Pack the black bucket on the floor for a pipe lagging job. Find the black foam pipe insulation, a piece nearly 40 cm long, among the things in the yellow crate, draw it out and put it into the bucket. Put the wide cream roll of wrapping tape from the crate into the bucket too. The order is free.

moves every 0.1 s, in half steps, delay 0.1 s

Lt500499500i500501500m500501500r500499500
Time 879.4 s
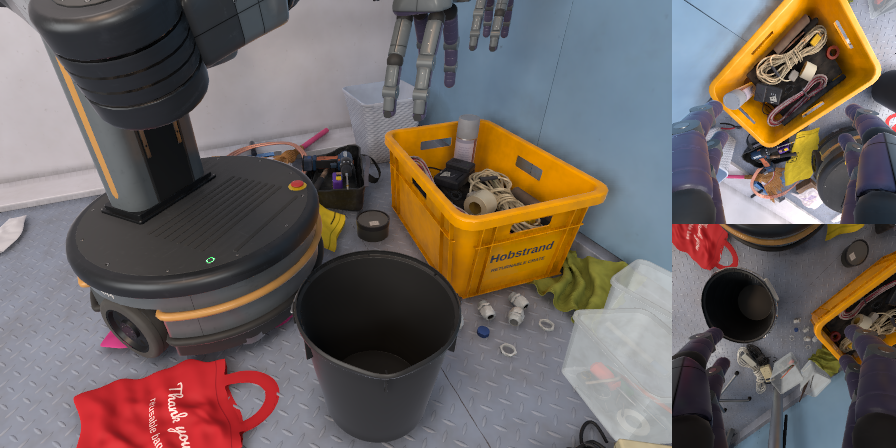C534 R529547412500600500545500589151t522413676i522587676m478587676r478413676e453514342 L588546515500600500455500411151t522588676i522412676m478412676r478588676e503499576

R493500487e492490489 L500512496501502498500t500491500i500509500m500509500r500491500
R485500468e472474466 L500530487503506499500t500488500i500512500m500512500r500488500
R472498444e453454447 L499554475504512497500t500489500i500511500m500511500r500489500
R462500420e430440434 L500578464505518494500t500493500i500511500m500511500r500489500
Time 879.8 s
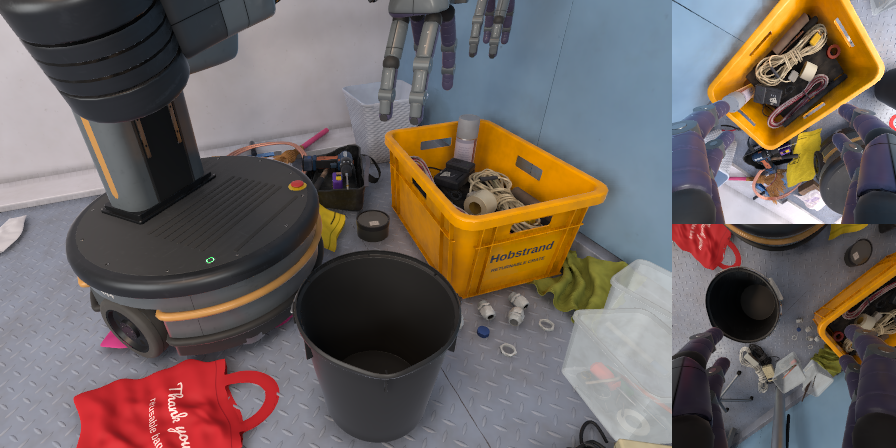C534 R526547407500600500545500589151t522413676i522587676m478587676r478413676e450512338 L588550513501600501452501412135t522577676i522423676m478423676r478577676e503500576

R453500402e410446430 L499594457508522493500t500495500i500511500m500511500r500489500
R449500393e401472439 L499604453508524493500t500495500i500511500m500511500r500489500
R446498390 L499608453508524493500t500494500i500511500m500511500r500489500
R446498390 L498608454508524493500t500493500i500511500m500511500r500489500
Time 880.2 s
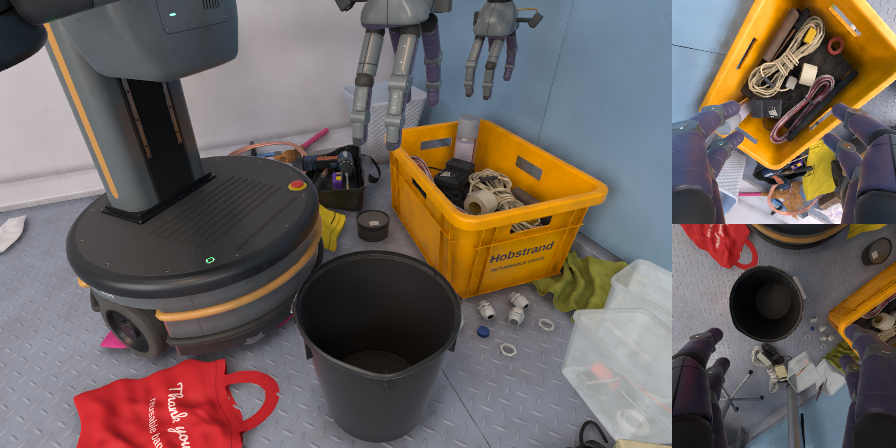C534 R515547385501600500545500589151t522413676i522587676m478587676r478413676e431502324 L588572504506600507438509422114t522569676i522436676m478436676r478564676e506506573

R446500390 L500608455507522495500t500492500i500511500m500511500r500489500
R448500391 L501610458505518494500t500491500i500512500m500512500r500488500
R448500391e405482484 L499612462503514495500t500491500i500512500m500512500r500488500
R446500390e404480490 L499612466503510495500t500491500i500510500m500510500r500490500
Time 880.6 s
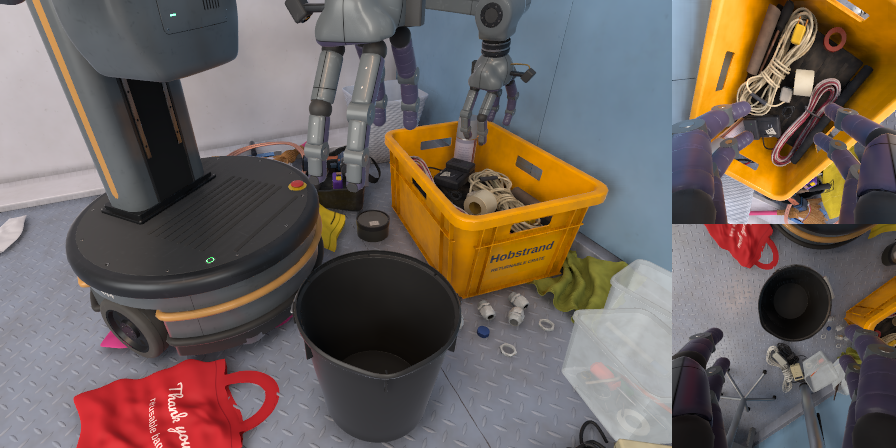C534 R505546364501600500545499589151t522413676i522587676m478587676r478413676e408500317 L588594495510599510428515432093t522560676i522448676m478448676r478552676e510516566

R446498390e408480496 L501608471502506496500t500491500i500505500m500505500r500495500
R446500390 L501602476t500491500i500503500m500503500r500497500
R448500391 L500582482499502497500t500500499i500502500m500502500r500498500
R448500391 L499556488t500494499i500513498m500513498r500487498
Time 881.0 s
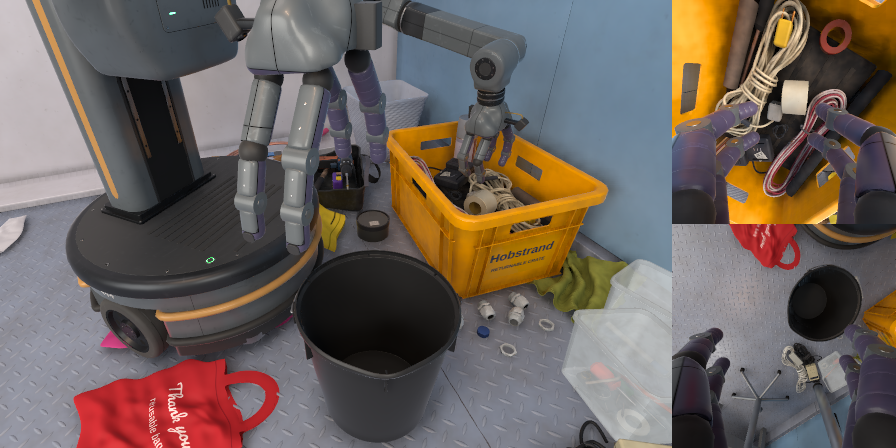C534 R490547336501600500545499589151t522413676i522587676m478587676r478413676e386496316 L588621488512599511425516436071t522547676i522457676m478457676r478543676e512526558

R448500395 L499530493t500495500i500501500m500501500r500499500
R453500402
R463498423 Lt500497501
R473500446 Lt500498500
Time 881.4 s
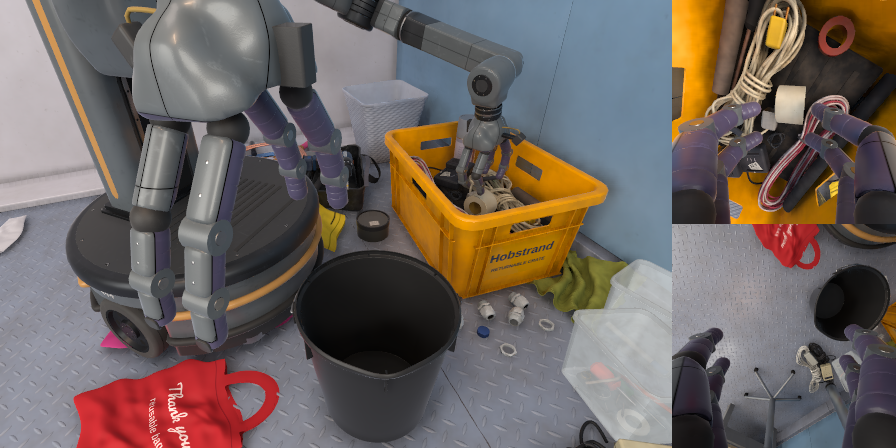C534 R480547316500600501545499589151t522413676i522587676m478587676r478413676e372493319 L588626487513599511424517437063t522543676i522461676m478461676r478539676e512529555

R484500470 Lt500499500
R495500488
hold
hold
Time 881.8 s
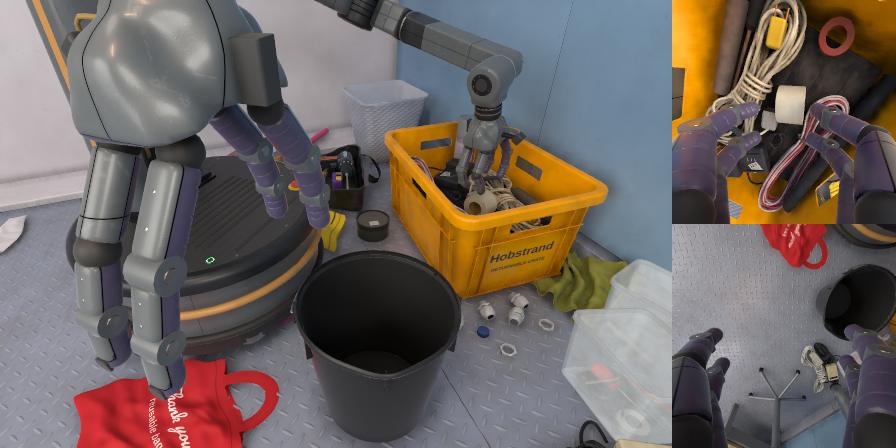C534 R476547308500600500545500589151t522413676i522587676m478587676r478413676e369492320 L588626487513599511424517437063t522541676i522459676m478459676r478541676e512529555

L500502500
L501514498
L502530496
L502540496
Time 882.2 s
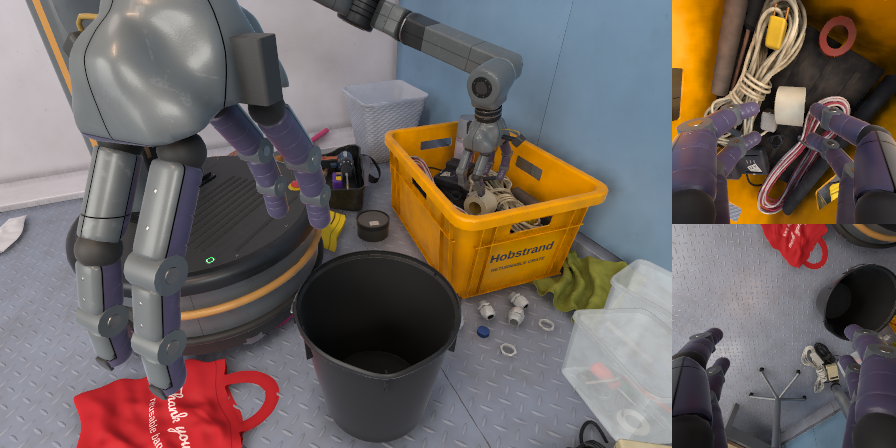C534 R476547308500600500545500589151t522413676i522587676m478587676r478413676e369492320 L588628486513599511424517437063t522541676i522459676m478459676r478541676e512529555

L502544496
L500546496
L498544499
L499536502
